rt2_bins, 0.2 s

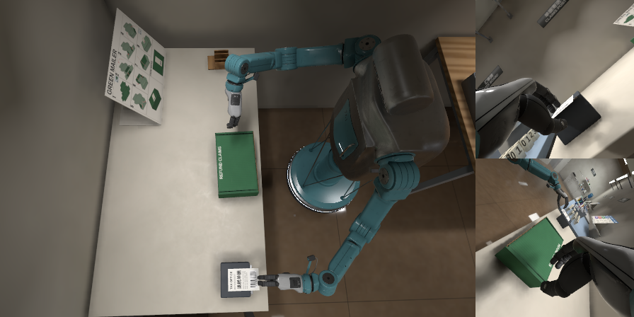R 609 -74 177, 21 1 -98, 2 100 1, 40, tips 15 20 125, 21 74 125, 4 74 125. L 524 540 80, 74 -3 -67, -67 3 -74, 26, tips 15 -27 125, 21 -69 126, 4 -67 126. Base. Camera 648 444 1218, -5 -31 -95, -100 7 3

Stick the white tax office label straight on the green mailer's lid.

0 128 128 128 128 128 128 149 128 128 128 128 128 128 128 128 128 139 128 128 128 128 128 213 128 126 128 128 131 128 128 130 128 128 128 128
